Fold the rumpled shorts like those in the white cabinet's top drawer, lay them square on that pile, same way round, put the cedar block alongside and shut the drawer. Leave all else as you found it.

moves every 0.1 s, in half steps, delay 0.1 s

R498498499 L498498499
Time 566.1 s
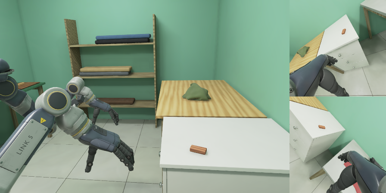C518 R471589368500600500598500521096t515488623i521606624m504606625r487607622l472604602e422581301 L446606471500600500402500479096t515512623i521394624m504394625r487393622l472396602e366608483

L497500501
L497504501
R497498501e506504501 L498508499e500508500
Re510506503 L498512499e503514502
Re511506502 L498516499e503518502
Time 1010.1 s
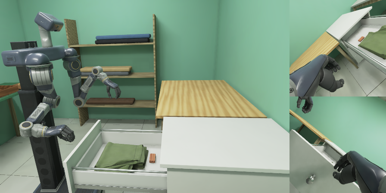C518 R388644498563577509576436511006t515536624i521558626m504557625r488558622l472560609e338602558 L435612604505600499404505528031t515476624i521430625m504430625r487429622l472427609e363623623

R505564499502500489500
R510554499501500491500
R515542497501500494500
R514530496
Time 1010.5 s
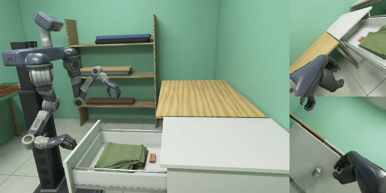C518 R391656498569571510571430510006t515536624i521558626m504557625r488558622l472560609e339607553 L435612604505600499404505528031t515476624i521430625m504430625r487429622l472427609e363623623

R513520498501500498500
R514508499
R515502497
R515498497
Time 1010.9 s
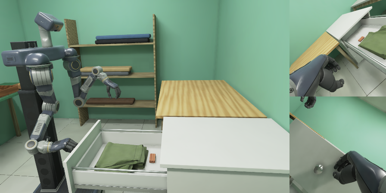C518 R394660498570570511570429510006t515536624i521558626m504557625r488558622l472560609e339608552 L435612604505600499404505528031t515476624i521430625m504430625r487429622l472427609e363623623

R516500496
R519500495m500503501
R521500496r499503501
R523500497r499504501
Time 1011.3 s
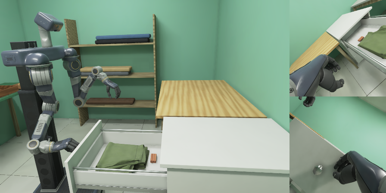C518 R397660497570570511570429510005t515536624i521558626m504555624r488556621l472560609e339608551 L435612604505600499404505528031t515476624i521430625m504430625r487429622l472427609e363623623

R524500495m500504502
R526500494r499505502
R531500495m499505502
R534500494
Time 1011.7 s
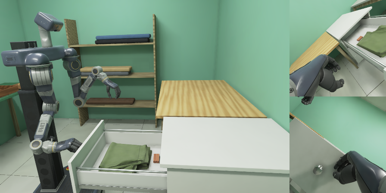C518 R402660497570570511570429510005t515536624i521558626m504556625r488557621l472560609e340609551 L435612604505600499404505528031t515476624i521430625m504430625r487429622l472427609e363623623

R536500493r500505501
R541500494
R545498494
R548498493
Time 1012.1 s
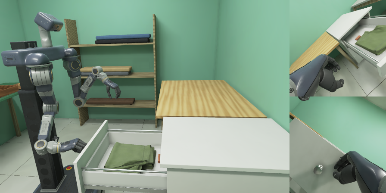C518 R410660496570571511570429510006t515536624i521558626m504557625r488558622l472560609e340610549 L435612604505600499404505528031t515476624i521430625m504430625r487429622l472427609e363623623

R550498494m500503501
R551498492
R551498492
R551498492
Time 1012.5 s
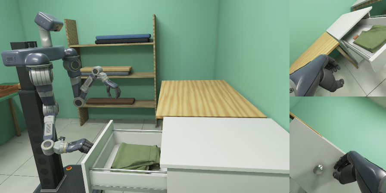C518 R418660495570571511570429510006t515536624i521558626m504557625r488558621l472560609e341611547 L435612604505600499404505528031t515476624i521430625m504430625r487429622l472427609e363623623

R551498492
R552498493r499503501e512512484
R552498493
R550498494
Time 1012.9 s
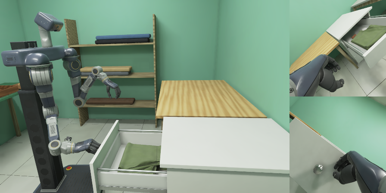C518 R430660493570571511570429510006t515536624i521558626m504557625r488558621l472560609e343615542 L435612604505600499404505528031t515476624i521430625m504430625r487429622l472427609e363623623

R550498494
R551498492
R551498492
R551498492m500503501
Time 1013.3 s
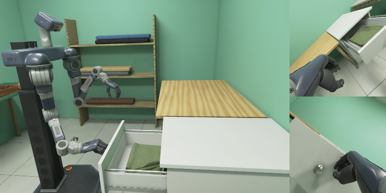C518 R441660492570571511570429510006t515536624i521558626m504558625r488558621l472560609e344617536 L435612604505600499404505528031t515476624i521430625m504430625r487429622l472427609e363623623

R551498492
R551498492
R550498494r499503502
R550498494
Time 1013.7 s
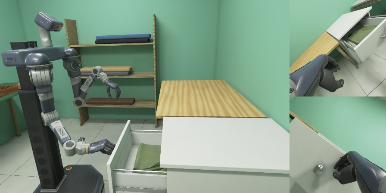C518 R451660491570571511570429510006t515536624i521558626m504558625r488558622l472560609e346620529 L435612604505600499404505528031t515476624i521430625m504430625r487429622l472427609e363623623

R551498492
R551500492
R551500492r499503500
R551498492
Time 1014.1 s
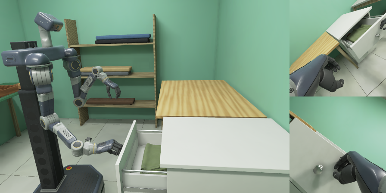C518 R460660490570571511570429510006t515536624i521558626m504558625r487558623l472560609e348622522 L435612604505600499404505528031t515476624i521430625m504430625r487429622l472427609e363623623

R551498492
R551498492
R551498492r500503501
R551498492
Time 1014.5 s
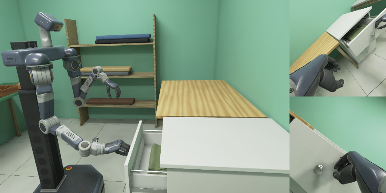C518 R472660488570571511570429510006t515536624i521558626m504558625r487558622l472560609e354623510 L435612604505600499404505528031t515476624i521430625m504430625r487429622l472427609e363623623

R548498493
R550498494
R551498492m500502500
R551498492r500503500
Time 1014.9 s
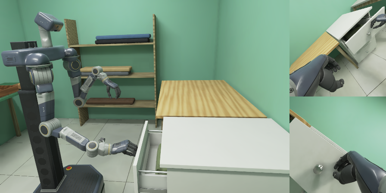C518 R483660487570571511570429510006t515536624i521558626m504558625r487558622l472560609e361623501 L435612603505600499404505528031t515476624i521430625m504430625r487429622l472427609e363623623

R550498494
R547498495m500502501e541490466
R545498494r500503501e541488468
R542498495e541488477
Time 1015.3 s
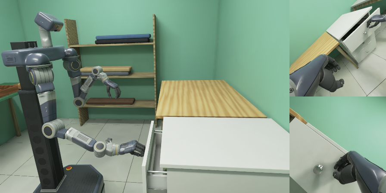C518 R492660486570571511570429510006t515536624i521558626m504558625r488558621l472560609e367621495 L435612603505600499404505528031t515476624i521430625m504430625r487429622l472427609e363623623

R540498495e540486484
R537498496e539486485
R534498497m499501501e538486490
R532498497e535486492
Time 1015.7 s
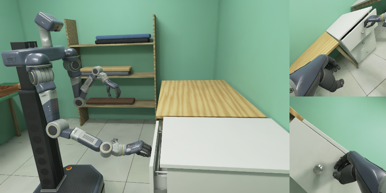C518 R500660485570571511570429510006t515536624i521558626m504558625r488558621l472560609e376619491 L435612603505600499404505528031t515476624i521430625m504430625r487429622l472427609e363623623

R527498497r499502501
R525498496
R523498497
R518498497
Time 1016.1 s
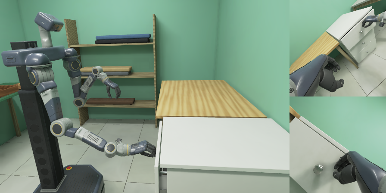C518 R506660484570570511570429510006t515536624i521558626m504557625r487558621l472560609e382616490 L435612603505600499404505528031t515476624i521430625m504430625r487429622l472427609e363623623

R515496497r500502501
R510496499
R505498499500500500500m500502501
hold
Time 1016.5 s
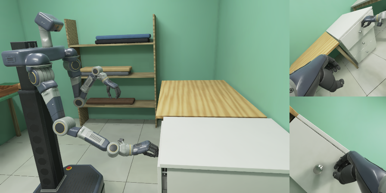C518 R508660484570571511570429510006t515536624i521558626m504557625r488558622l472560609e385615490 L435612603505600499404505528031t515476624i521430625m504430625r487429622l472427609e363623623

hold
Rm500502500
R504498500
R510498499
R512498500
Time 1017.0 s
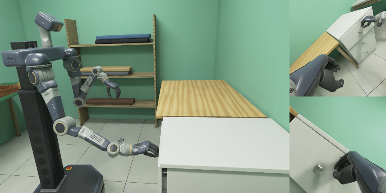C518 R509660484570570510570429510006t515536624i521558626m504557625r488558622l472560609e386615490 L435612603505600499404505528031t515476624i521430625m504430625r487429622l472427609e363623623

R512498500r499503501
R512498500
R510498499
R510496499
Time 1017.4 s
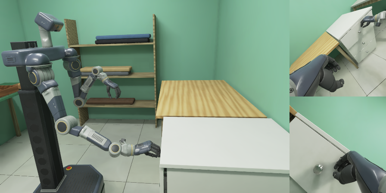C518 R511660484570570510570429510006t515536624i521558626m504558625r487558622l472560609e388614490 L435612603505600499404505528031t515476624i521430625m504430625r487429622l472427609e363623623

R510496499
R510496499500500500500m501502501
R510496499
R510496499m500501501r500501500
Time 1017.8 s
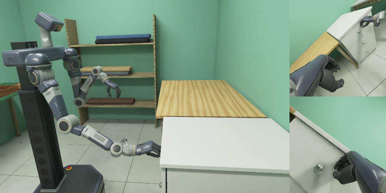C518 R513660483570571510570429510007t515536624i521558626m504558626r487559622l472560609e391612490 L435612603505600499404505528031t515476624i521430625m504430625r487429622l472427609e363623623

R509496501
R507498500
R507498500
R500500500
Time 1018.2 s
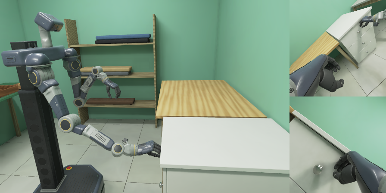C518 R515660483570570510570429510005t515536624i521558626m504556625r488556621l472560609e394611490 L435612603505600499404505528031t515476624i521430625m504430625r487429622l472427609e363623623

Rr500504501
hold
R500498500
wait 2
R499498502m499503500r499504501 Lt500501500i500499500m500499500r500499500l500499500
R492496502t500491500i500508499m499510500r500511501l500508500 Lt500509500i500491500m500491500r500491500l500491500
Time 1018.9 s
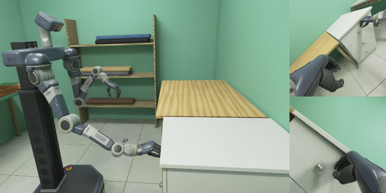C518 R514660483570570510570429510006t515536624i521558626m504557626r488558621l472560609e393611490 L435612603505600499404505528031t515476624i521430625m504430625r487429622l472427609e363623623

R482494503t500483500i500517499m499522499r499524500l500515500 Lt500518500i500482500m500485500r500487501l500483500
R467492504t500476500i500524500m500529499r500530499l501519501 Lt500519500i500481500m500484500r500482500l501484499
R456490504t500474500i500524500m500529498r500534496l500521500 Li500488500m500487500
R445488507i500517500m501516500r501519498l501515499 Ll500496499
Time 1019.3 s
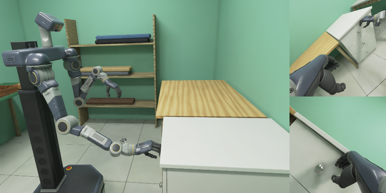C518 R511659484570571510570429510039t515521625i521573625m503577625r487579622l472574610e388614490 L436612603505600499404505528061t515491625i521414626m504416625r487416622l472411609e363623623

R437486510499500502500m501505501r501503500
R434482510500500504500m500498501r500494502
R437478510500500507500l500501500
R439474509499502509500r500497501l500501500e434512510
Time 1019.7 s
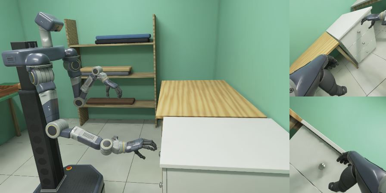C518 R496656486568572510572431510073t515503624i521590625m504592625r488593621l473589609e368621493 L435612603505600499404505528073t515497624i521410626m504409625r487409622l472409608e363623623

R439472509499502509500l500501500
R439470509500502507500l500503499
R439470509499500509500
R441470510499500509500
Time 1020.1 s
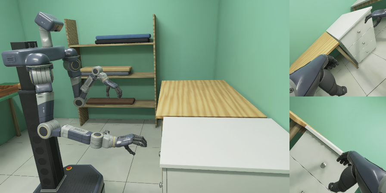C518 R483650487564576508576435509073t515503624i521590625m504591625r488591622l473592608e356623502 L435612603505600499404505528073t515497624i521410626m504409625r487409622l472409608e363623623

R442468508499502509500
R441466505499502509500
R441464505498502511500
R443464506498500511500
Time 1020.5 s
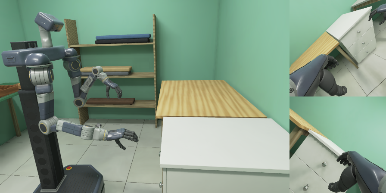C518 R470642489559580507580440508073t515503624i521590625m504591625r488591622l473593608e351623518 L435612604505600499404505528073t515497624i521410626m504409625r487409622l472409608e363623623

R446464506499500509500
R453468505499500509500
R463472504500500507500
R473478503500500504500
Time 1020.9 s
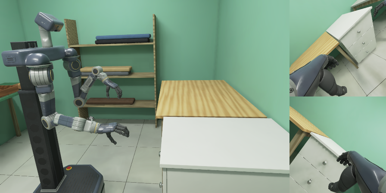C518 R460635490554584505583445508073t515503624i521590625m504591625r488591622l473593608e350621527 L435612604505600499404505528073t515497624i521410626m504409625r487409622l472409608e363623623

R479484504500500504500
R487492502
hold
hold
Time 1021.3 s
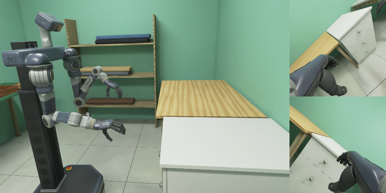C518 R456632490552585505585447508073t515503624i521590625m504591625r488591622l473593608e349621529 L435612604505600499404505528073t515497624i521410626m504409625r487409622l472409608e363623623

hold
hold
hold
R499498502 L498498499
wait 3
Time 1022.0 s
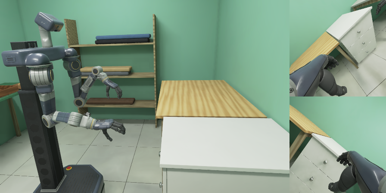C518 R456632491552585505585447508073t515503624i521590625m504591625r488591622l473593608e349621529 L435612603505600499404505528073t515497624i521410626m504409625r487409622l472409608e363623623

hold
hold
hold
hold
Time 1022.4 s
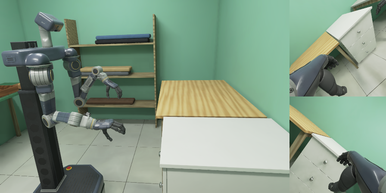C518 R456632491552585505585447508073t515503624i521590625m504591625r488591622l473593608e349621529 L435612603505600499404505528073t515497624i521410626m504409625r487409622l472409608e363623623

hold
hold
hold
hold
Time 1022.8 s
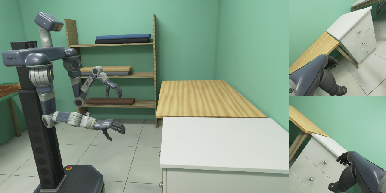C518 R456632491552585505585447508073t515503624i521590625m504591625r488591622l473593608e349621529 L435612603505600499404505528073t515497624i521410626m504409625r487409622l472409608e363623623

done
